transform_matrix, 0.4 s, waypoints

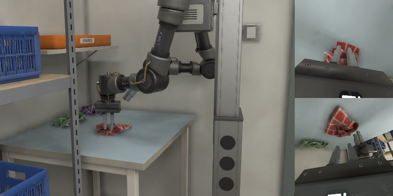R 365 -103 932, 53 44 -72, -66 75 -3, 24. L 416 36 822, 2 -4 -100, 99 12 1, 20. Base. Camera -79 1489 1236, 21 -96 -18, -98 -21 -1
right matrix: -0.529 -0.661 0.532 0.365 -0.493 0.750 0.441 -0.103 -0.690 -0.029 -0.723 0.932; gripper: 0.024
left matrix: -0.121 0.993 0.016 0.416 0.992 0.122 -0.040 0.036 -0.042 0.011 -0.999 0.822; gripper: 0.020
base: 0.000 0.000 0.000

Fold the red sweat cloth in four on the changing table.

right matrix: -0.529 -0.666 0.525 0.365 -0.500 0.745 0.442 -0.103 -0.686 -0.029 -0.727 0.932
left matrix: -0.121 0.993 0.006 0.414 0.992 0.122 -0.033 0.035 -0.034 0.002 -0.999 0.793
